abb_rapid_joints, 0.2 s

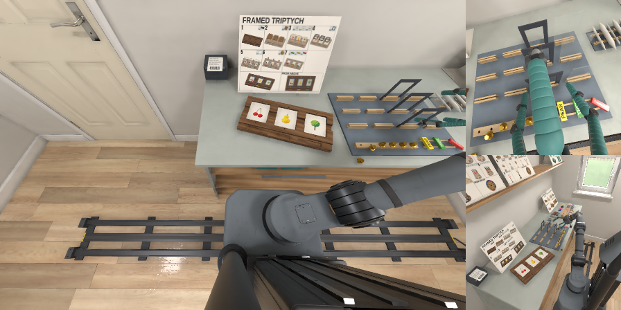R joints 78 -4 44 56 26 86 -143, 449 -589 120, 77 2 -64, 34 -85 39, 113. Torso joints 549. Base. Camera 3 171 564, 47 1 -88, 3 -100 0
MoveAbsJ [77.7,-4.1,43.6,55.5,25.8,86.2,-142.9], vmax, fine, tool0;
g_MoveTo 113.0;
Set_torso [549.4];
Set_base [0.0,0.0,0.0];

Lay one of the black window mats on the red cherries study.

MoveAbsJ [76.3,-4.1,44.8,56.1,27.3,83.4,-142.3], vmax, fine, tool0;
Set_base [0.0,-0.2,0.0];
